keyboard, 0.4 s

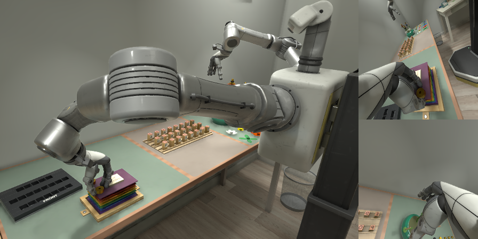R 210 251 1353, 0 100 0, -31 0 95, 104, tips 9 -10 133, 25 112 135, 7 113 135, -11 113 131. L -223 474 618, 0 100 0, -40 0 -92, 30, tips 15 -28 134, 25 -73 135, 7 -74 135, -11 -44 71. Base. Camera 569, 2 36 93, 100 -5 0

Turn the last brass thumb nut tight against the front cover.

L> s1 q32
